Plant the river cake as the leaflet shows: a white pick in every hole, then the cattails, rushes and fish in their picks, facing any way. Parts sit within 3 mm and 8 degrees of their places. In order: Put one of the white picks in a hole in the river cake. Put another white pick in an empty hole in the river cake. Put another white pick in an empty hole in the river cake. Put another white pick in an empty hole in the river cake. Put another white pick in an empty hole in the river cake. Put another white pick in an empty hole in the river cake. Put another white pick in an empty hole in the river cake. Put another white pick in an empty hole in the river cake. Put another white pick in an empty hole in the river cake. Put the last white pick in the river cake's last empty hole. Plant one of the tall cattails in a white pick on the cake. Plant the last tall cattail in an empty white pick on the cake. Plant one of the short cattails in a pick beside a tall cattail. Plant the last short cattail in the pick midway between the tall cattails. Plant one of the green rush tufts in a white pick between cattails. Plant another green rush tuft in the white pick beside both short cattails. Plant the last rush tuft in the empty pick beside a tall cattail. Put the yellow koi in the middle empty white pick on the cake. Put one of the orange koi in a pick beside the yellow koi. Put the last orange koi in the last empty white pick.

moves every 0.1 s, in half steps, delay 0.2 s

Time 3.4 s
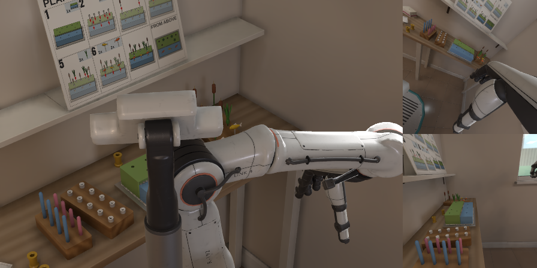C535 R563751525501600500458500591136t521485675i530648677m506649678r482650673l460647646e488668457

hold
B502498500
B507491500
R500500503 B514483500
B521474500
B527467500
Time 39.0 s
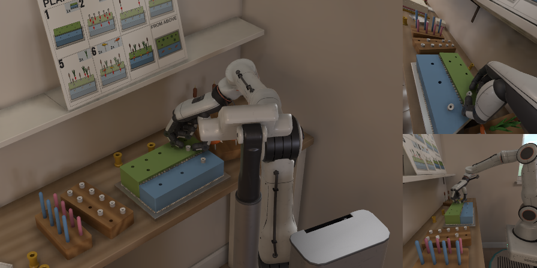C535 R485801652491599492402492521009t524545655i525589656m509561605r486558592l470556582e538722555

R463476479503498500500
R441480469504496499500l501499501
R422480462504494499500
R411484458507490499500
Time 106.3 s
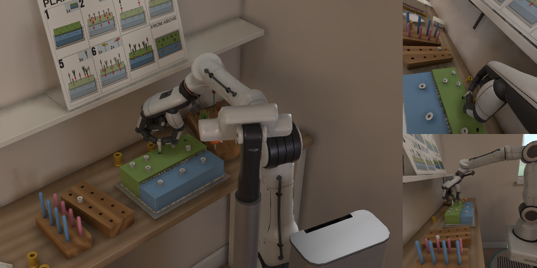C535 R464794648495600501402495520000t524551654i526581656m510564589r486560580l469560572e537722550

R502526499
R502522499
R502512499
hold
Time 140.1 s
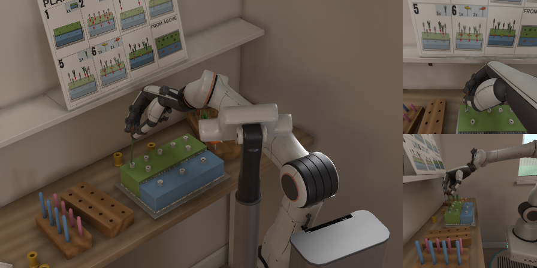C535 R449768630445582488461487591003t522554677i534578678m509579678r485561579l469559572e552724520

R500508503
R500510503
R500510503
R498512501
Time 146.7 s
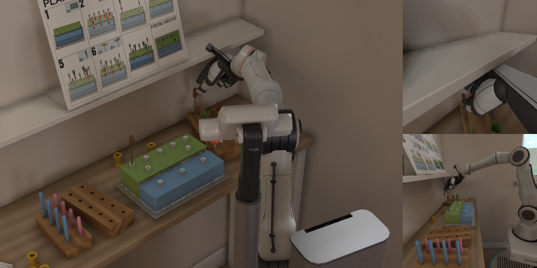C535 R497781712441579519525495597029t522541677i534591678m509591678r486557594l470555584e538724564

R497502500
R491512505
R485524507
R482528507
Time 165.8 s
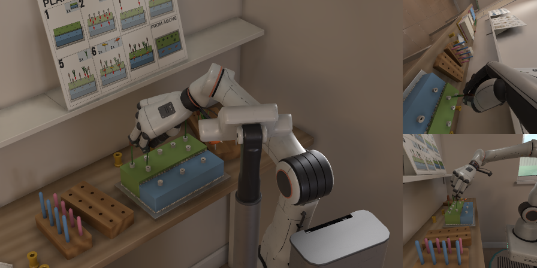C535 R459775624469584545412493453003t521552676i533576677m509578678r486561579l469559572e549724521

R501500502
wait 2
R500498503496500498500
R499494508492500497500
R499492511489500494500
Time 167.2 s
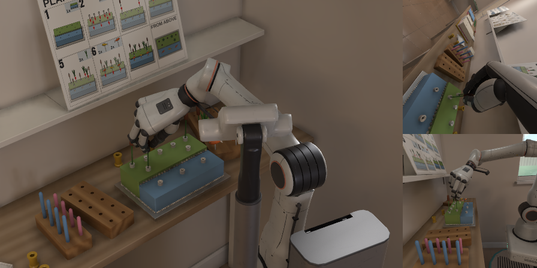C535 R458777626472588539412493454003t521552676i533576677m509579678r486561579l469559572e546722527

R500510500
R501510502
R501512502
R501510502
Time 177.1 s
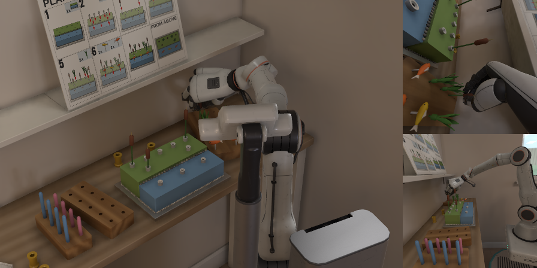C535 R496790699484572567401488489005t521552677i534577679m509580678r487557585l470557576e540724562

R535462473r500502498l500501498
R534454460m499496498
R536448447r500502499l500501499
R529444433
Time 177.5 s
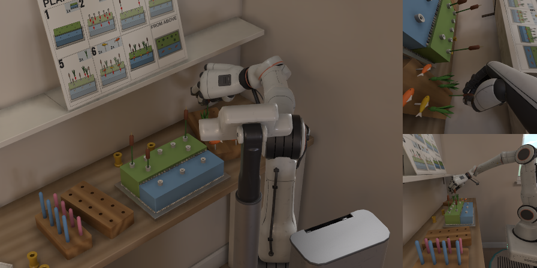C535 R503782695482569570402486489004t521553677i534577679m509580678r486558581l469559573e541722556

R519446421t502510497r499502499
R501452412496500498500
R484460411
R462470414495500497500
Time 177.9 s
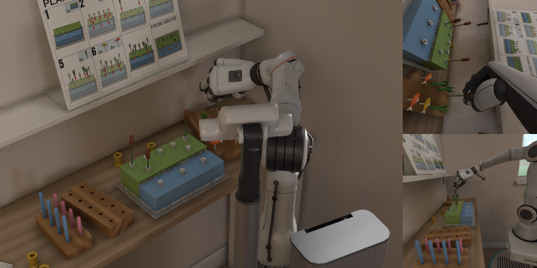C535 R509771681482569570402486489004t521553677i534577679m509580677r486560580l469560572e540721541

R445482421493500495500
R430494428492500494500
R421502436490498495500
R416510446492498497500
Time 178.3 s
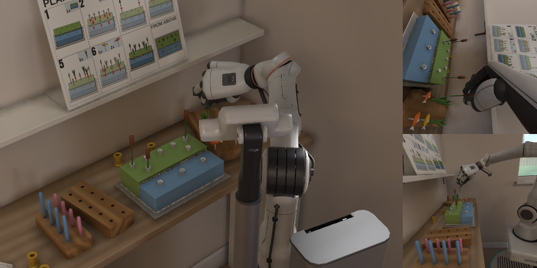C535 R502764663484571569401488490004t521553677i534577679m508579677r485561580l469560572e539723523

R413518454495498497500
R409524459495498497500
R413526467
R427526473498498501500
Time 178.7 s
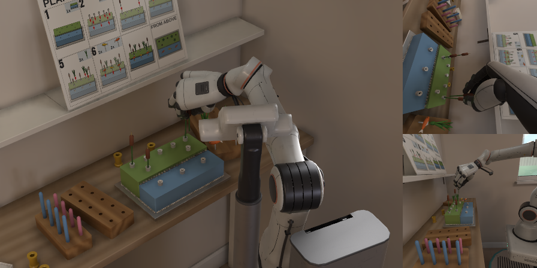C535 R485767650487575565401492490004t521553677i534577679m508579677r485561580l469560572e545725515

R439524479
R457518484
R474514491
R488506495
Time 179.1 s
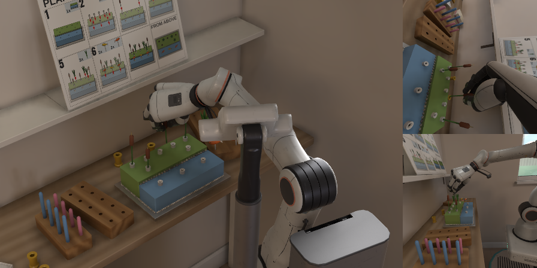C535 R468772644489576564401493490004t521553677i534577679m508579677r485561580l469560572e551725517

R496502498
hold
hold
hold
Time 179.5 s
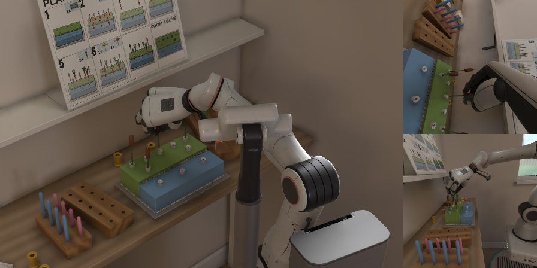C535 R464774643488576564401492490004t521553677i534577679m508579677r485561580l469560572e552725517

hold
R501500502
hold
R501500502
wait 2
R501500502497500500500
R504502507491500502500
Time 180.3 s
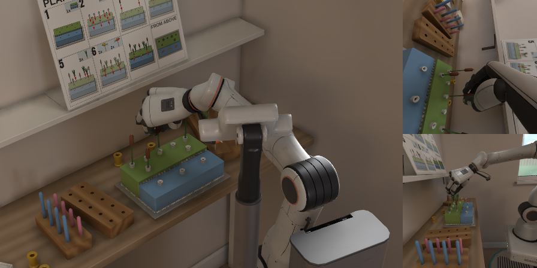C535 R464775643487576564401492489004t521553677i534577679m508579677r485561580l469560572e552725518

R506504510489500502500
R508504512489500502500
R506502510489500502500
R505504509490500504500
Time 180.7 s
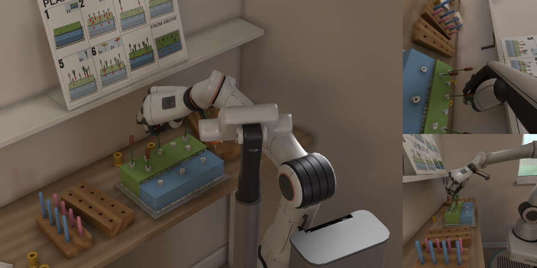C535 R465775644486579560401491490004t521553677i534577679m508579677r485561580l469560572e550724520

R501508504
R501510502
R502510499
R502510499
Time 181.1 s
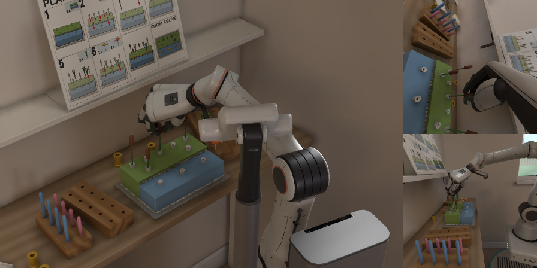C535 R465777646485583554401488490004t521553677i534577679m508579677r485561580l469560572e547723523

R500510500
R500510503
R500510503
R500510500
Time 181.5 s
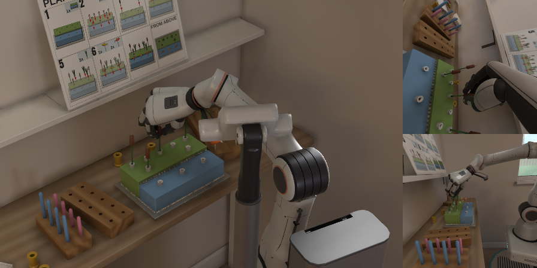C535 R465779646485582555401488490004t521553677i534577679m508579677r485561580l469560572e547723523

R500510500
R500512500
R500512500
R502510499
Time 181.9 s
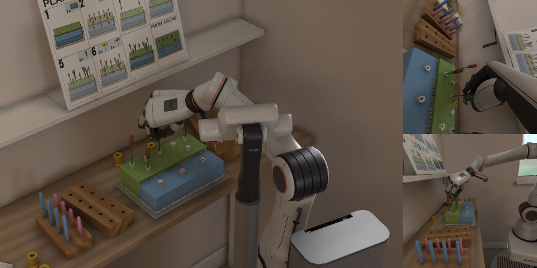C535 R465782646485582554401488490004t521553677i534577679m508579677r485561580l469560572e547723524

R502508499
Rt503510497m500497499
R501500502
hold
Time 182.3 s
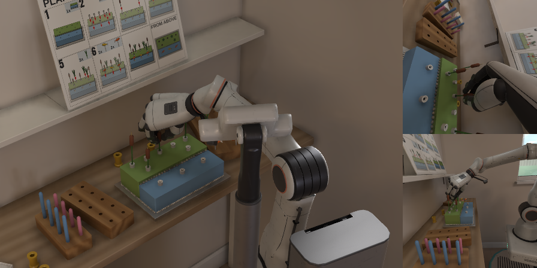C535 R465784646485582555401488490004t521553677i534577679m508579677r485561580l469560572e547723524

hold
Rt502506498i499496498m500498499
Rt500501500i500499500m500499500
Rt500499500i500501500m500501500
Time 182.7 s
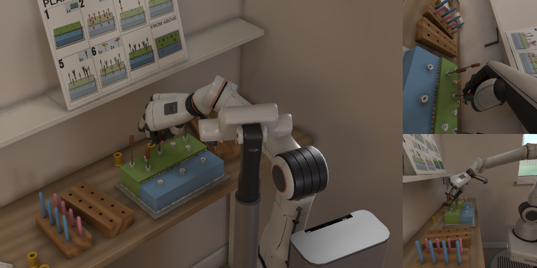C535 R465784646485582554401488490004t522553677i534577679m509580677r485561580l469560572e547723524

Rt500499500i500502500m500502500
Rt500498500i500502500m500503500
Rt500498500i500503500m500503500
Rt500493500i499510500m500507500r500498503l501498503
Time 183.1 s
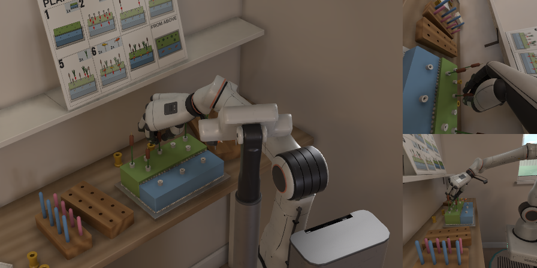C535 R465784646485582555401488490007t521551677i534579679m509581678r485561580l469560572e547723524

Rt500489500i499515500m500512500r501496505l500498505
Rt500490500r500497508l501497508
Rl500499505
Ri500502499m500501500l500500504
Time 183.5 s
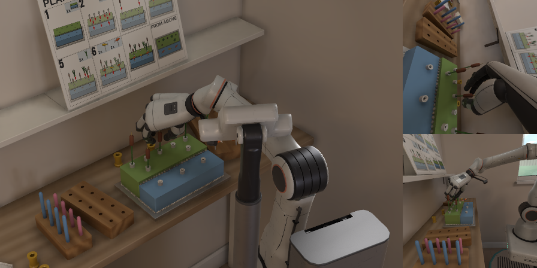C535 R465784646485582555401488490027t521543677i534591679m509591678r486558584l469558576e547723524

Rr500500503l501500502
Rr500500503l501500502
Rr500500503l501500502
Rr500500503l500500502
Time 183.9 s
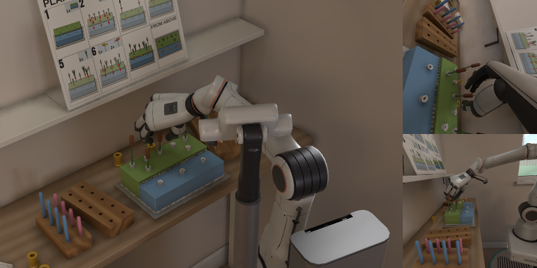C535 R465784646485582555401488490034t521539677i533594678m509594678r486557589l469557581e547723524

Rr500500503
R502498499l501499501
Rl501499501
R500496500l501499501
R500496500
R503492497
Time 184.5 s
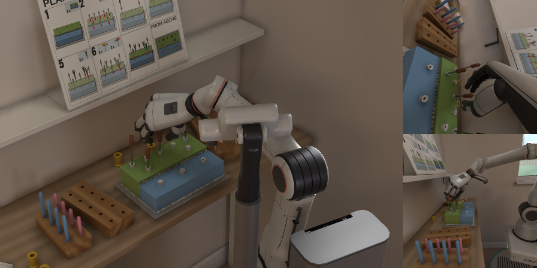C535 R465784646485582555401488490034t521539677i534595678m509594678r486557594l470556584e547723524

R505484490
R507472483
R512458477
R527450482497500500500
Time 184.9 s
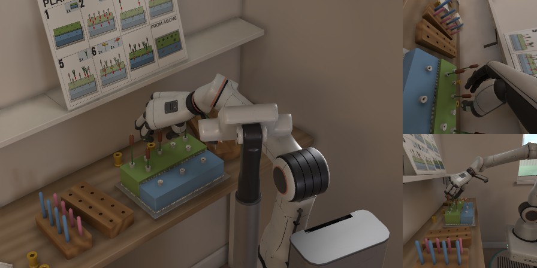C535 R465782645485582555401488490034t521539677i534595678m509594678r486557594l470555584e547723523

R557450498492502499500
R582464519486506496500
R596482531480508496500
R596500541478508496500
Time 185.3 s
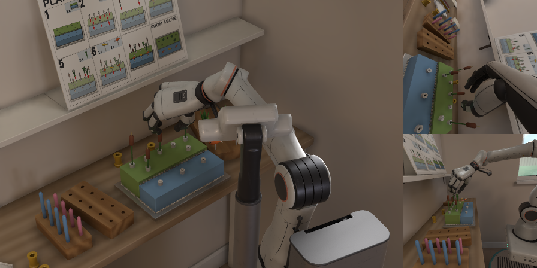C535 R474772642485584552401488492034t521539677i534595678m509594678r486557594l470555584e548724518

R591514551475510495500
R588524559474510494500
R579532567476508494500
R565536576482508494500
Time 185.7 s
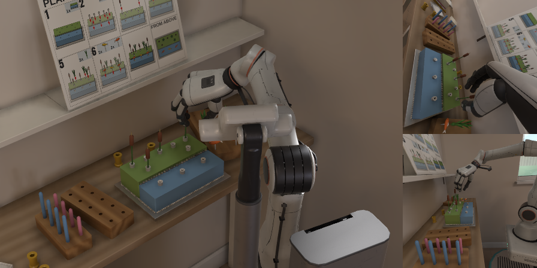C535 R494773651490592539401489499034t521539677i534595678m509594678r486557594l470555584e542722526

R544542584488506495500
R521542585490504495500
R496536572
R480526554
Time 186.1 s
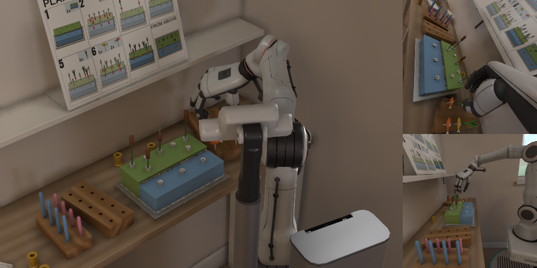C535 R506781667494596527400492504034t521539677i533595678m509594678r486557594l470555584e540721547

R479518534
R484512519
R491504508
hold
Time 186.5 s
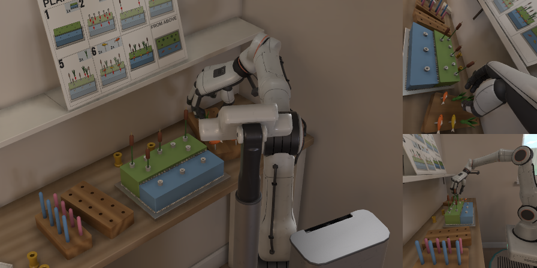C535 R503786677495597525400494505034t521539677i534595678m509594678r486557594l470555584e540724561

hold
hold
hold
hold
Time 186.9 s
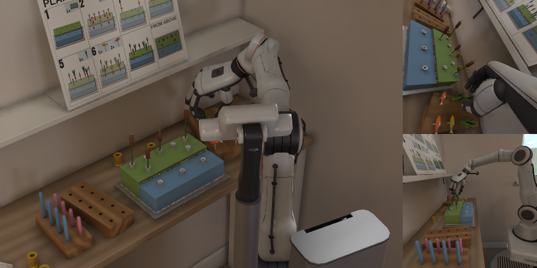C535 R502786678495596526400493505034t521539677i534595678m509594678r486557594l470555584e540724562

R500498497
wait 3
R505514496
R506532495
R505542496503500500500
R503540497
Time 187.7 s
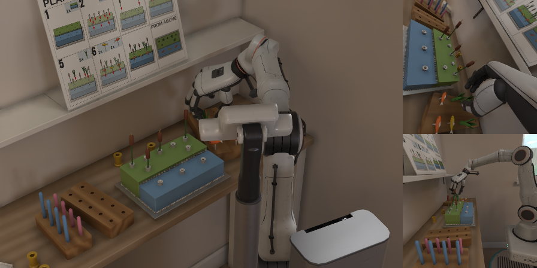C535 R502788678495596526400493505034t521539677i534595678m509594678r486557594l470555584e540724561

R502530496
R500518497
R500506500
R502502499
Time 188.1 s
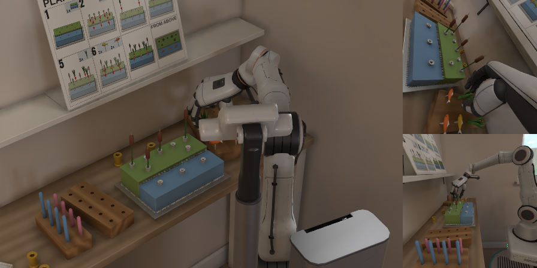C535 R503796678495596527400493505034t521539677i534595678m509594678r486557594l470555584e540724561

hold
hold
Rt500504500i500499500m500498500
Rt500506500i500496500m500495500
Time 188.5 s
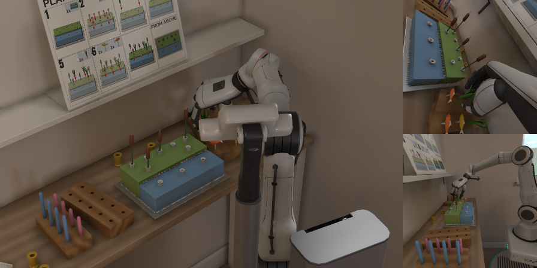C535 R503797678495596527400493505034t521539677i534595678m509594678r486557594l470555584e540724561

hold
Rt500505500i500496500m500495500
Rt500505500i500496500m500495500
Rt500505500i500496500m500495500
Rt500505500i500496500m500495500
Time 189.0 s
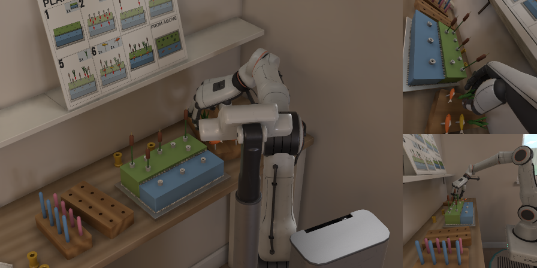C535 R503797678495596527400493505024t521545677i533591678m509589678r486557594l470555584e540724561

Rt500505500i500496500m500495500
Rt500505500i500496500m500495500
Rt500500499i500496501m501500500
Ri500496500m500501499
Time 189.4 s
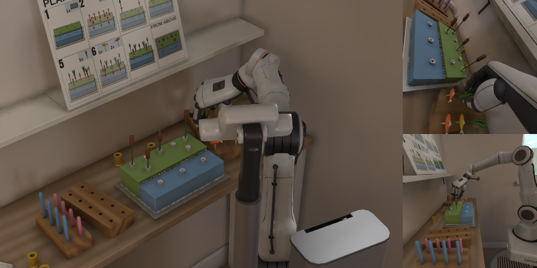C535 R503797678495596527400493505013t521550677i534586678m509583678r486557594l470555584e540724561

Ri500495500
R500496500t500502499i500498499m500498499
R500486500t500507498i500498499m500496499r500500499l500500499
R500472497t501508498r500500496l501500496
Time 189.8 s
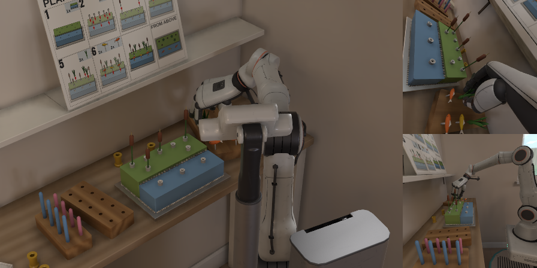C535 R503797678495596527400493505012t521549677i534581678m509584678r486557594l470555584e540724561

R500458497t501506499
R503448497500502500500t501506499i499497499r500500496l501501496
R513448491500506500500t501507499m500497499r500500496l501501496
R523446480500510500500r500500496
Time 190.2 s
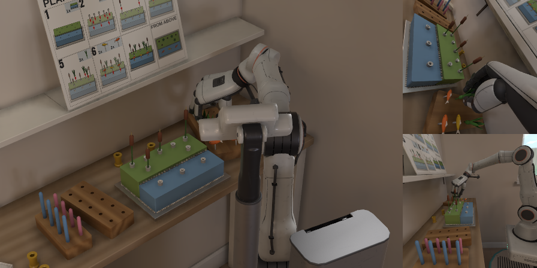C535 R503792678495596527400493505009t522551676i534581678m509582678r486557591l470556581e540723560

R518434466500518503500r500501496l500501497
R503424455500524503500i499496499m499496499r500501496l500501497
R484424448501530502500t501508497m499495498r500501496l500501497
R464432446501532502500t501509497i499495499r500501496l500501497
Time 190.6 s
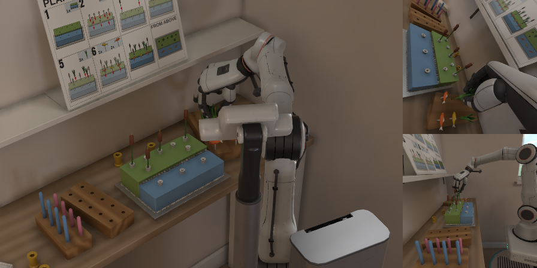C535 R506780674496596528401492513009t522552677i534581678m509582678r486557586l470557577e540722553

R447444445501534502500
R437454446501534502500i499495498r499502498l500501498
R428472451501532502500l500501499
R421490457503532503500
